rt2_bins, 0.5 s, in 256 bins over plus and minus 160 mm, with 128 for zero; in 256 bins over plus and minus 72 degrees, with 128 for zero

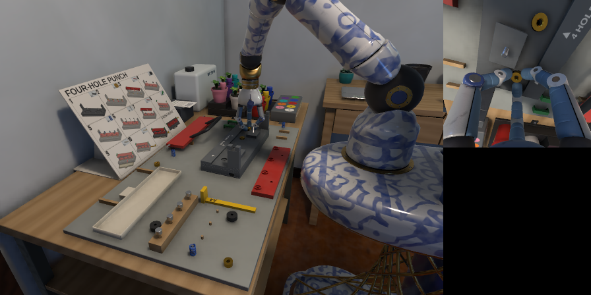R 446 -232 57, 0 0 -100, 97 -24 0, 18, tips 0 -17 146, 14 7 146, -15 8 146. Base. Camera 203 693 453, 32 -83 -45, -94 -35 -3

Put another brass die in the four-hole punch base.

0 127 130 134 128 128 128 210 128 128 128 129 129 129 127 128 128 128 128 128
